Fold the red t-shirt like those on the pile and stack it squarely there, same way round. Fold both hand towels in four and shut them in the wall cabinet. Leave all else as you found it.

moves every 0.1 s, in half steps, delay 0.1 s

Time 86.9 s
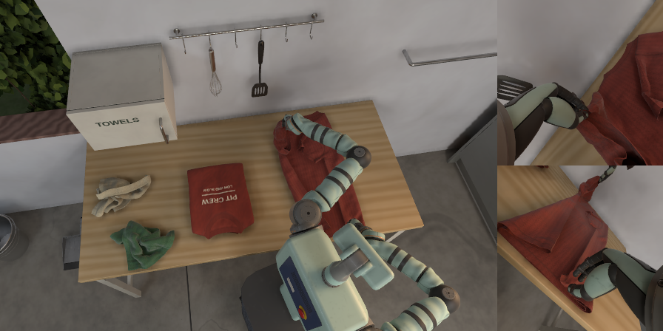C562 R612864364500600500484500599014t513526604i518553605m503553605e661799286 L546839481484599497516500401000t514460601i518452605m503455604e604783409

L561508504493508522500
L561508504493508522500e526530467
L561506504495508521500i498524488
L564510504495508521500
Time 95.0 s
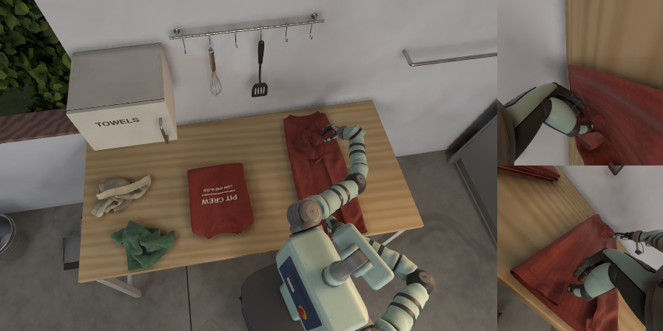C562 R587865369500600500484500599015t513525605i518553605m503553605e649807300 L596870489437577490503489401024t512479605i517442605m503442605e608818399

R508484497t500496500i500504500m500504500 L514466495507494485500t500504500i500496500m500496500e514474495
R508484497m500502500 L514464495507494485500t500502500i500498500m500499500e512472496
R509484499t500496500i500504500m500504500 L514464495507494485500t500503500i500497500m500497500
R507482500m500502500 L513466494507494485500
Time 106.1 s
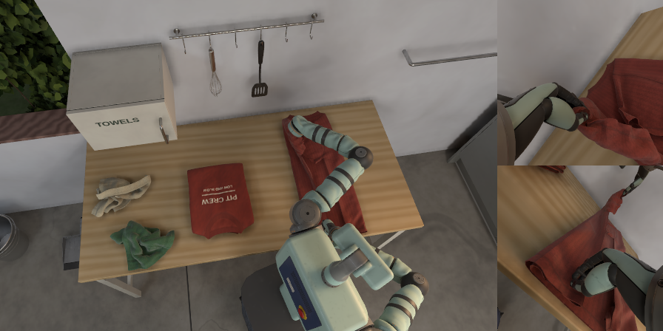C562 R586877368500600500484500599000t513534603i517547605m503547605e646816300 L553841479500600500499500400000t513462601i517451605m503453603e603781409

Rt500498501 L470506492
L470506492
L470506492
L470506492
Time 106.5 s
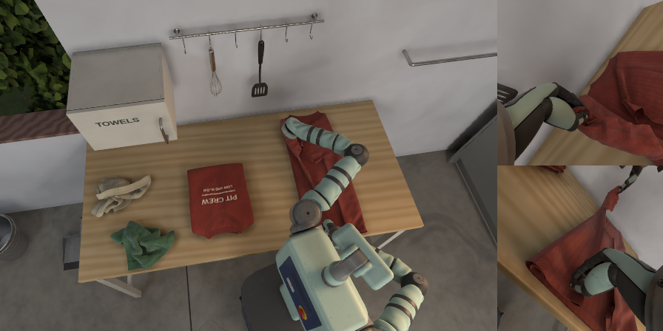C562 R586877368500600500484500599002t513533604i517547605m503547605e646816300 L547843478500600500499500400000t513462601i517451605m503453603e600782412

L472506491
L481502494
Rt500499500 L492498496
hold
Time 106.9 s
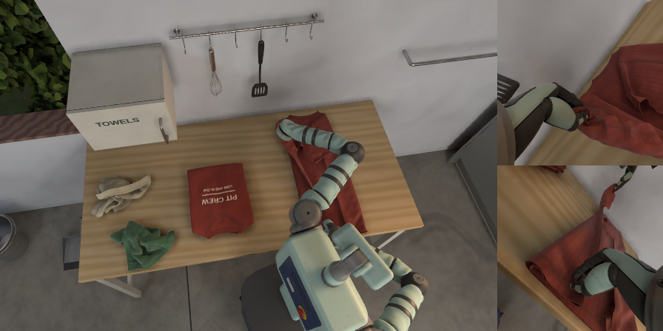C562 R586877368500600500484500599002t513533604i517547605m503547605e646816300 L543844477500600500499500400000t512462601i517451605m503453603e598782414

hold
hold
hold
hold
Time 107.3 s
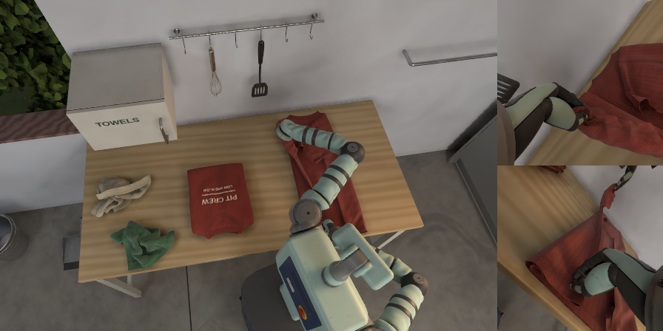C562 R586877368500600500484500599002t513532604i517547605m503547605e646816300 L543844477500600500499500400000t512462601i517451605m503453603e598782414

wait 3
L503496498
L518494502
L533492506
L541490506e519494482
L542490505
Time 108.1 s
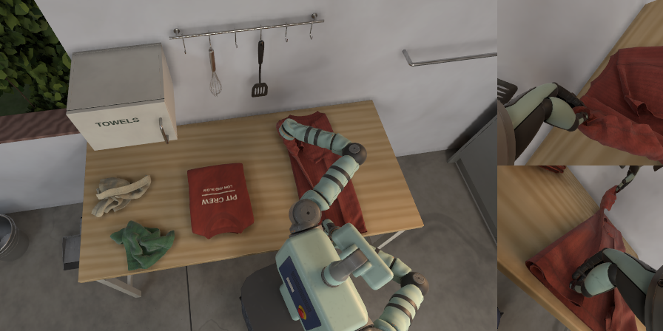C562 R586877368500600500484500599002t513532604i517547605m503547605e646816300 L547844478500600500499500400000t512462601i517451605m503453603e600782412

L541490506
L542492507
L545500508
L545508508
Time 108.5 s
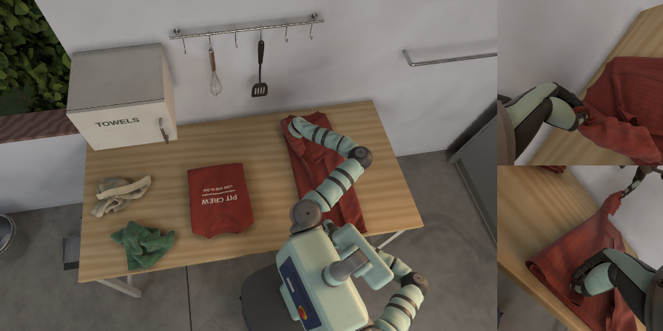C562 R586877368500600500484500599002t513532604i517547605m503547605e647816300 L557842480500600500499500400000t512462601i517451605m503453603e605781408

L546512507
L546512507
L547510508
L546512507
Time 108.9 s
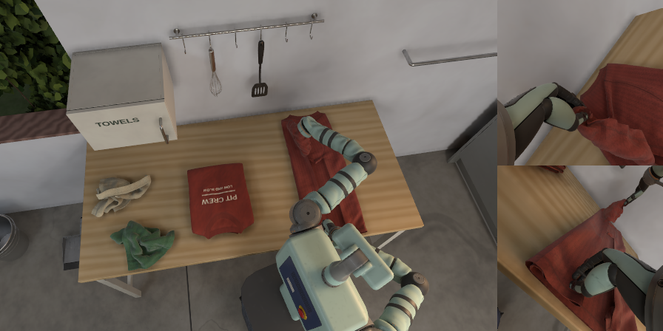C562 R586877368500600500484500599002t513532604i517547605m503547605e646816300 L568846482500600500499500400000t512462601i517451605m503453603e610785403

L542520507
L538526505
L535528505
L536528506
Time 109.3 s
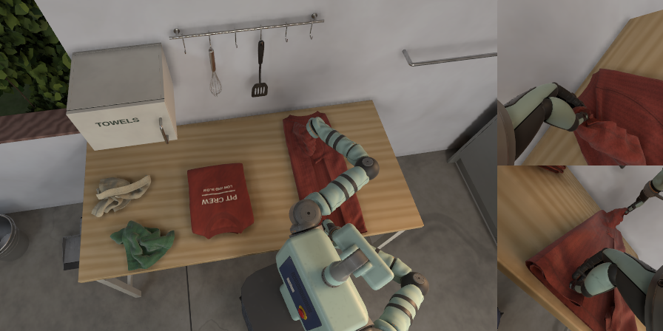C562 R586877368500600500484500599002t513532604i517547605m503547605e646816300 L577850484500600500499500400000t512462601i517451605m503453603e611789401

L533528506
L535530505
L529532504
L521532502
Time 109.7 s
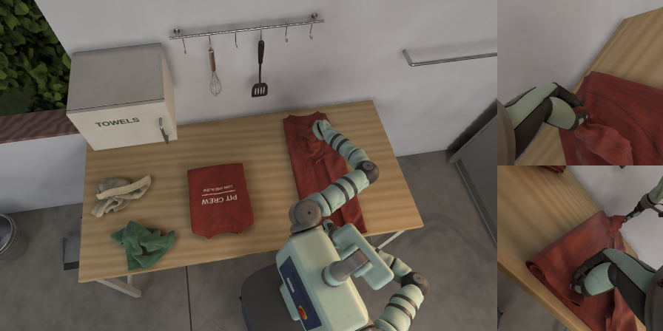C562 R586877368500600500484500599002t513532604i517547605m503547605e646816300 L585858486500600500499500400000t512462601i517451605m503453603e613794399

L518532502
L518534502
L518534502e495522503
L517530503
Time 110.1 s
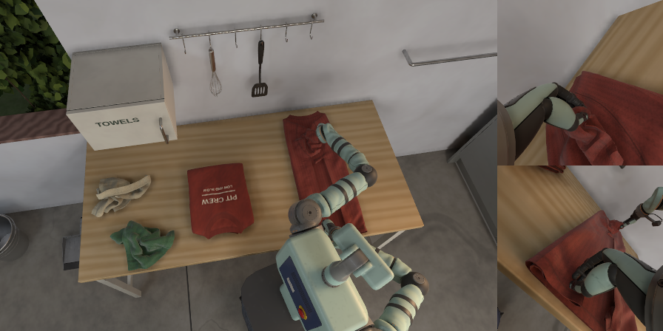C562 R586877368500600500484500599002t513532604i517547605m503547605e646816300 L590866487500600500499500400000t512462601i517451605m503453603e613800399

L507516500
L500502497
L500496497
hold
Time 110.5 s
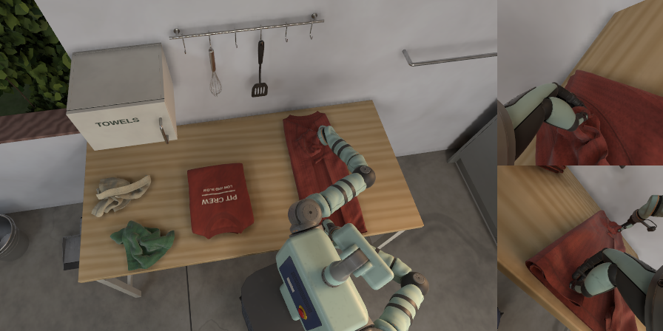C562 R586877368500600500484500599002t513532604i517547605m503547605e646816300 L592871488500600500499500400000t512462601i517451605m503453603e612803399

hold
Lt504476487i499522489m501507497
Lt502488495i500514494m501504499
Lt501504502i500502499m501498501
Lt500510503i500498500m500497501
Lt500511503i499497500m500497501
Lt500510502
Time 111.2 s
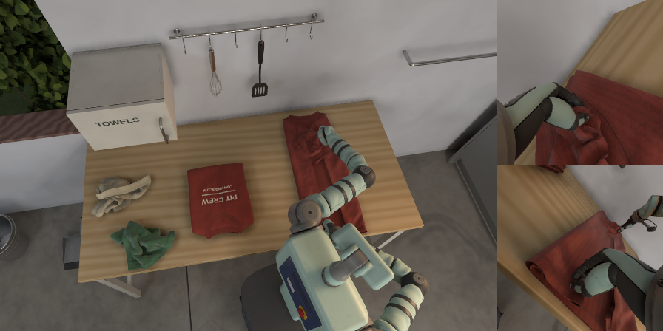C562 R586877368500600500484500599002t513532604i517547605m503547605e646816300 L592871488500600500499500400004t513467604i518451605m504451605e612803399

Li500496500m500496500
Lt500503500m500497500
Li500498500
hold
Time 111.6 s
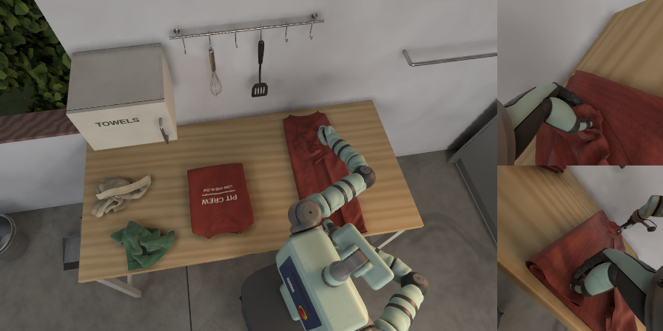C562 R586877368500600500484500599002t513532604i517547605m503547605e646816300 L592871488500600500499500400015t513475605i518447605m504447605e612803399

Lt500502499i500498500m500497500
Lt500502500
Li500498500m500498500
hold
R499492498 Lt500503500i500497500m500497500
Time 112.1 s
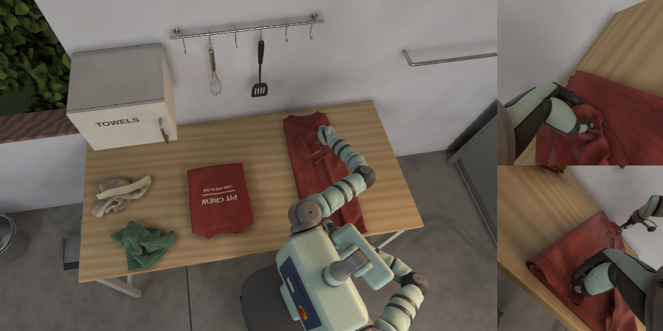C562 R586877368500600500484500599002t513532604i517547605m503547605e646816300 L592871488500600500499500400020t513477605i518445605m503444605e612803399

R499480498
R500472497 Lt500505500i500495500m500495500
R499472496t500497500i501502500m500503500 Lm500497500
R499470498 Lt500505500i500496500m500496500
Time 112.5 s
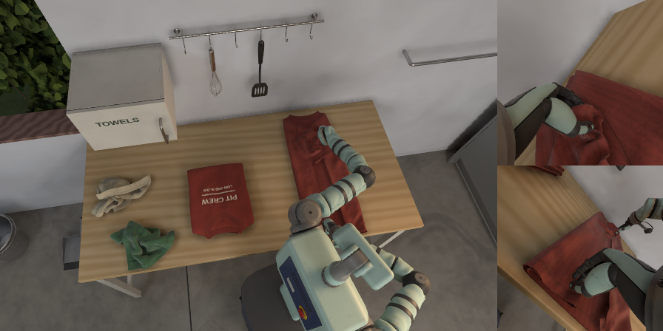C562 R586872368500600500484500599003t513531604i517548605m503547605e647813300 L592871488500600500499500400028t513481605i518440605m503440605e612803399

R499470498 Li500497500m500497500
R503474498t500496500i500504500m500504500 Lt500504500i500496500m500496500
R511476495 Lt500504500i500496500m500496500
R515478494t500494500i500506500m500506500 L502486496
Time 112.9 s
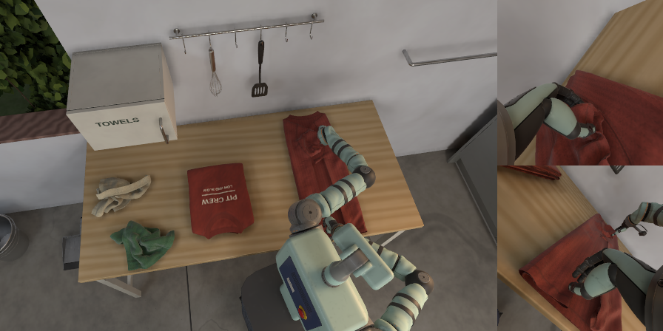C562 R587867368500600500484500599010t513528604i518551605m503551605e648810300 L592871488500600500499500400035t512484605i518437605m503437605e612803399

R517480496 L508468497
R517480496t500494500i500505500m500506500 L513456498
R517478496t500495500i500504500m500505500 L513454498
R517478496t500494500i500505500m500505500 L509454489500498500500
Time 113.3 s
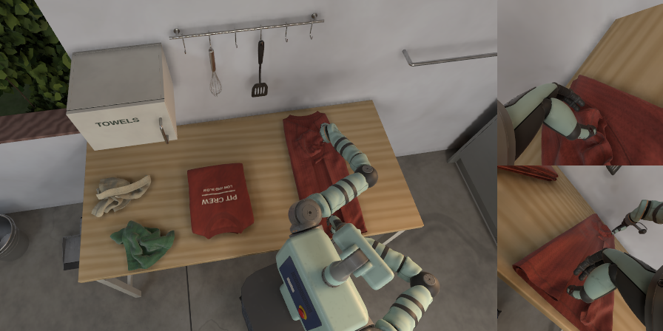C562 R590863368500600500484500599022t513522604i518557605m503557605e651807298 L594864488500600500499500400040t512487605i518435605m503434605e613799398

R515480494t500495500i500505500m500505500 L504450478500494500500
R517480493t500495500i500505500m500505500 L500446468500490500500
R518478495t500495500i500505500m500505500 L498444465500488500500
R512482496 L498456472500490500500
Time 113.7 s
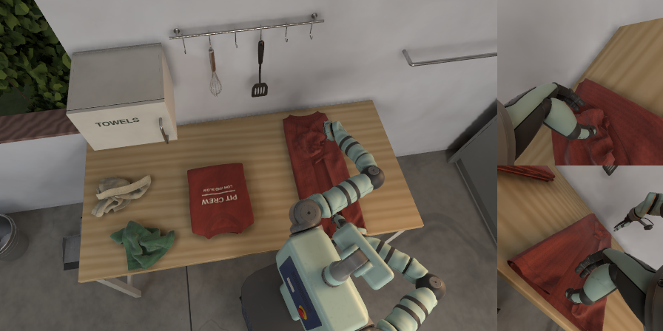C562 R595859367500600500484500599035t513516604i518563605m503564605e654803295 L595853482500600500506500400040t512487605i518435605m503434605e617790392

L498478487
hold
R499498498
hold
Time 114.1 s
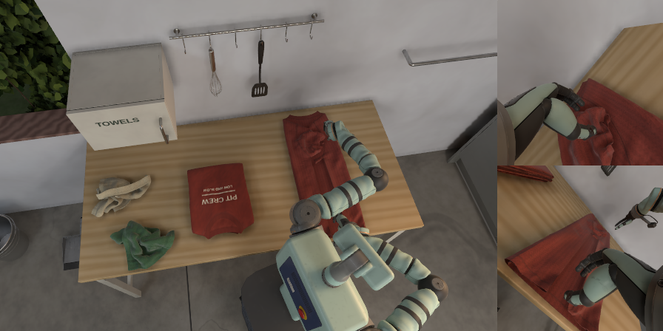C562 R596858367500600500484500599039t513514604i518565605m503565605e654802295 L595850481500600500508500400040t512487605i518434605m503434605e618789390

hold
hold
L499496496
hold
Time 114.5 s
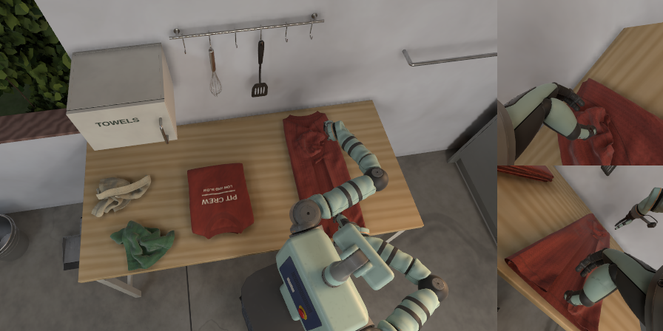C562 R596858367500600500484500599039t513514604i518565605m503565605e655802295 L595850481500600500508500400040t512487605i518434605m503434605e618789390

hold
L498496497
hold
R500498497500502500500 B500499501
B500499502
R500496497 B500499503
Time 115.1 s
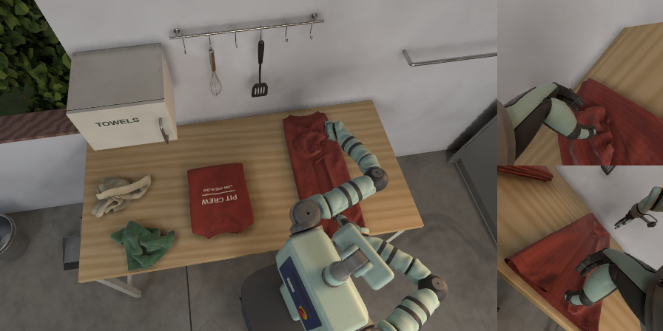C562 R596858367500600500484500599039t513514604i518565605m503565605e655802295 L595850480500600500508500400040t512487605i518434605m503434605e618789390

R502496499 B500499503
R502498499502502499500 B500498504
R502498499 B500498505
R502496499500502500500 B500498505
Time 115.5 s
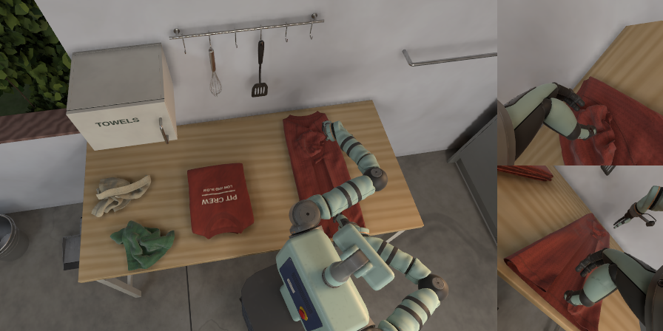C562 R596858367500600500484500599039t513514604i518565605m503565605e655802295 L593850480500600500509500400040t512487605i518434605m503434605e617789390

R504496499 B500497506
R504498499500504500500 B499496507
R504498499 B499496508
R504496499500504500500 B500497508
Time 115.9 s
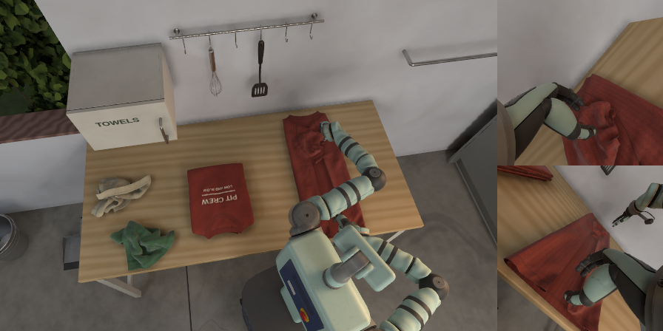C562 R596858367500600500484500599039t513514604i518565605m503565605e655802296 L589850480500600500511500401040t512487605i518434605m503434605e615789390

R506496501500504500500 B500496509
R507498503500504500500 B499496509
R507498500500504500500 B499495510
R506496498502504499500 B500495511
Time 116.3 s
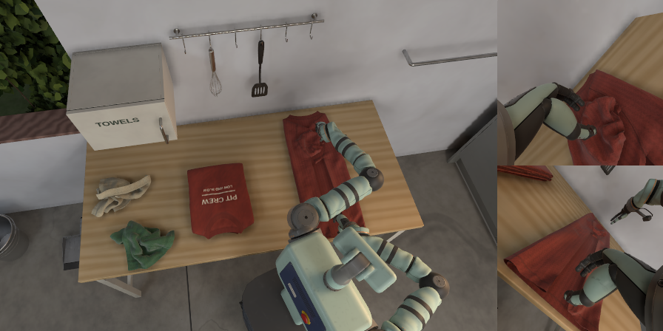C562 R596858367500600500484500599039t513514604i518565605m503565605e656802297 L585850479500600500514500401040t512487605i518434605m503434605e613789390

R507496500502504499500 B500495512
R508498501500506500500 B500494512
R508498501500506500500 B499494513
R510496500500504500500 B499494514
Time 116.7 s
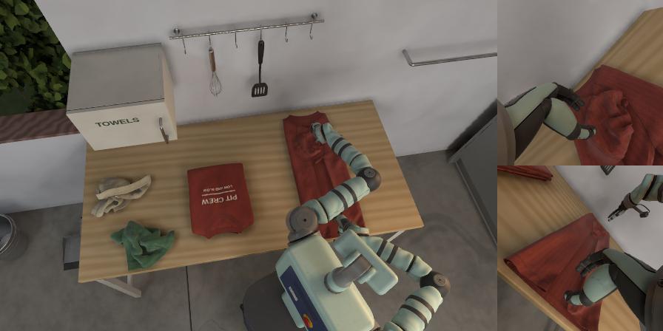C562 R596858367500600500484500599039t513514604i518565605m503565605e657802298 L579850478500600500517500401040t512487605i518434605m503434605e611789390

R508496501500506500500 B500494514
R508498501500506500500 B500493514
R511498502500506500500 B499493515
R511496502500506500500 B499493516
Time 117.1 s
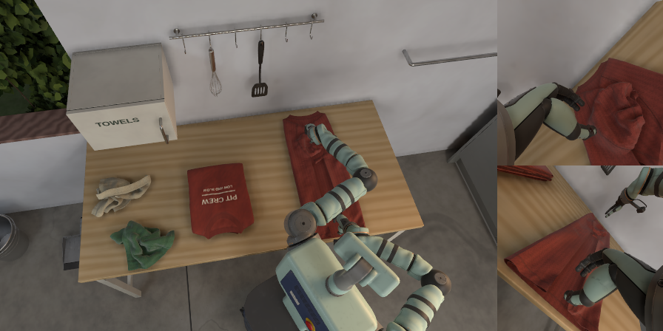C562 R596858367500600500484500599039t513514604i518565605m503565605e658802299 L571850476500600500522500402040t512487605i518434605m503434605e607789389

R510496500502506499500 B499492517
R511498502502508499500 B499492517
R511498502500508500500 B500492517
R512496504500506500500 B500492518
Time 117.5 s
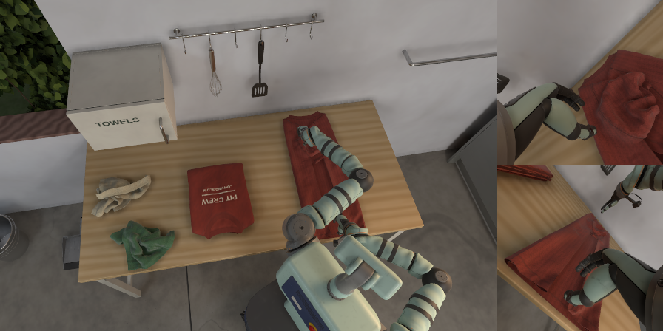C562 R596858367500600500484500599039t513514604i518565605m503565605e660802301 L563850473500600500527500404040t512487605i518434605m503434605e603789389

R514496502500508500500 B499492519
R514498502500508500500 B499491519
R511496502500508500500 B499491519
R514496502500508500500 B499491520
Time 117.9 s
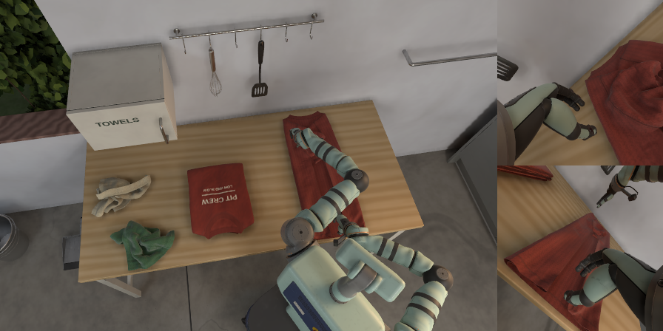C562 R596858367500600500484500599039t513514604i518565605m503565605e661801303 L554850469500600500533500406040t512487605i518434605m503434605e599789388

R514496502502508499500 B500491520
R515498504502508499500 B500490521
R517498503500508500500 B499490521
R517498503500508500500 B499490522
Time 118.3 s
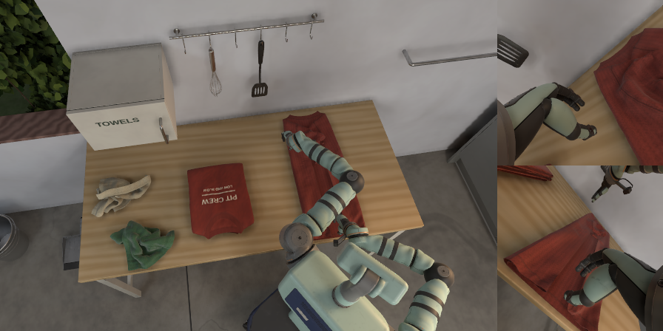C562 R596858367500600500484500599039t513514604i518565605m503565605e663801305 L544850465500600500539500408040t512487605i518434605m503434605e594789386

R514496502500510500500 B499490522
R515496504500510500500 B499490522
R515496504500508500500 B499490522
R517498503500508500500 B499490523
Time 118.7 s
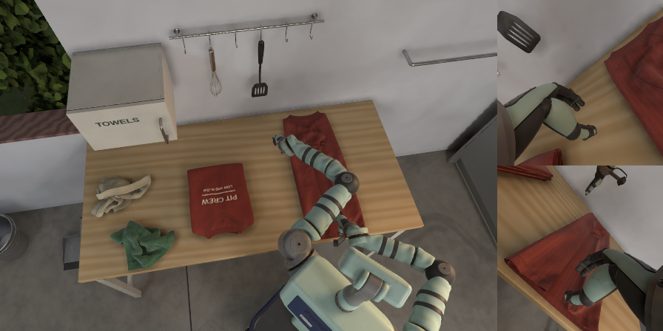C562 R596858367500600500484500599039t513514604i518565605m503565605e664801308 L534850460500600500545500411040t512487605i518434605m503434605e589789385

R518498505500510500500 B499489523
R518496505502510499500 B500489524
R518496502502510499500 B500489524
R517498503500510500500 B499489524
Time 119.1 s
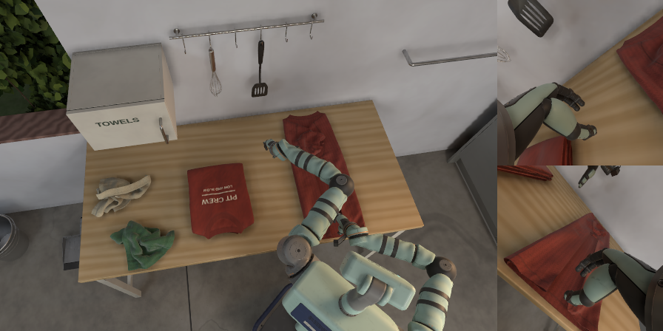C562 R596858367500600500484500599039t513514604i518565605m503565605e665801310 L525850454500600500551500414040t512487605i518434605m503434605e585789383

R517498503500510500500 B499489524
R517496503500510500500 B499489524
R518496505500510500500 B499489524
R518496505500510500500 B499489525
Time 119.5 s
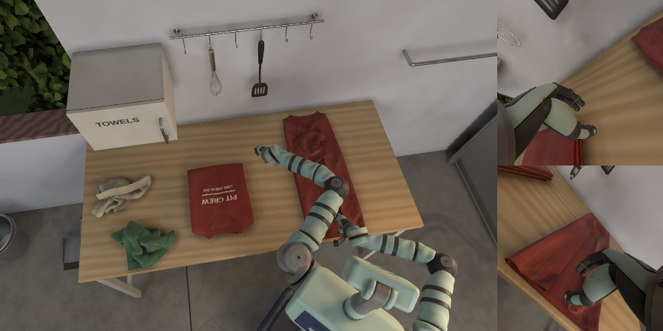C562 R596858366500600500485500599039t513514604i518565605m503565605e667801313 L513850446500600500558500418040t512487605i518434605m503434605e579789380

R518496505500510500500 B499489525
R519498506502510499500 B499488525
R519498503502510499500 B499488525
R519496503500510500500 B499489525
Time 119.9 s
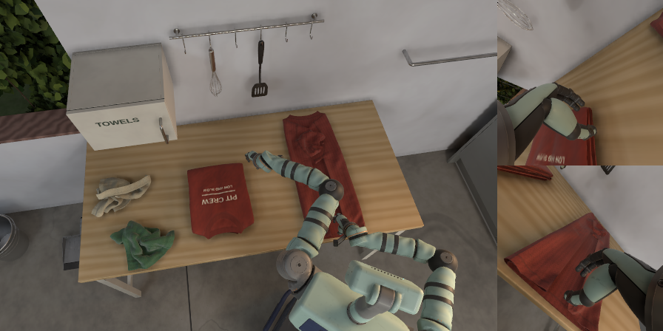C562 R596858366500600500485500599039t513514604i518565605m503565605e668800317 L504850437500600500564500423040t512487605i518434605m503434605e574789376

R518496505500510500500 B499489525
R518496505500510500500 B500488525
R519498503500510500500e508494497 B500488525
R521498505500510500500e506494498 B499489525
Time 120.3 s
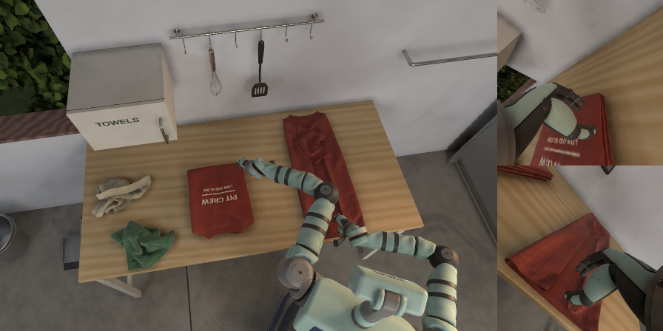C562 R596858367500600500485500599039t513514604i518565605m503565605e669800319 L495850429500600500569500427040t512487605i518434605m503434605e571789374

R518496505500510500500e506498498 B499489525
R517496503500510500500e508500497 B499488525
R519498503502510499500e508498497 B499488525
R519498503502510499500 B499489525
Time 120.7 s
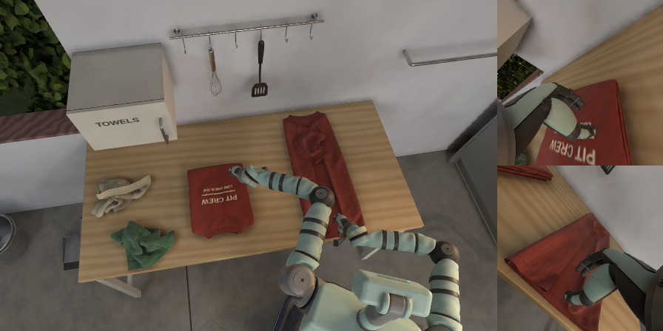C562 R596858367500600500484500599039t513514604i518565605m503565605e670799323 L487850420500600500574500433040t512487605i518434605m503434605e566789370

R518496505500510500500 B499489525
R518496505500510500500 B499489524
R518496505500510500500 B499489524
R519498503500510500500 B499489524
